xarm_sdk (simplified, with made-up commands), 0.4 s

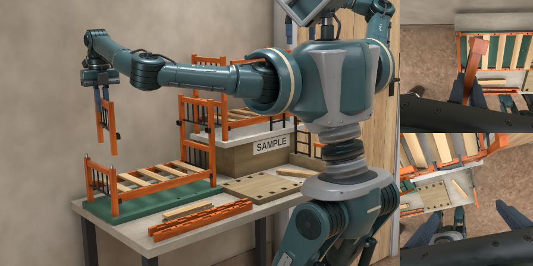R 389 -288 1281, -1 0 -100, 0 -100 0, 110. L 496 485 1120, 0 -1 -100, -23 -97 1, 11. Base. Camera -958 1200 1406, 78 -58 -23, -60 -80 -4
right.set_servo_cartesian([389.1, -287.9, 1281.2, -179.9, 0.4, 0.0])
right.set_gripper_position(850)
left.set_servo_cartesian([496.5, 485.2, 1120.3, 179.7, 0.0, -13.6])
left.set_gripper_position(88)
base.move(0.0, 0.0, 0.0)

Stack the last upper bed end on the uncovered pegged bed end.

right.set_servo_cartesian([388.9, -288.0, 1281.2, -179.8, 0.4, 0.0])
left.set_servo_cartesian([513.0, 513.3, 1100.9, 179.9, 0.4, -0.3])
left.set_gripper_position(3)
base.move(0.0, -0.1, 0.0)
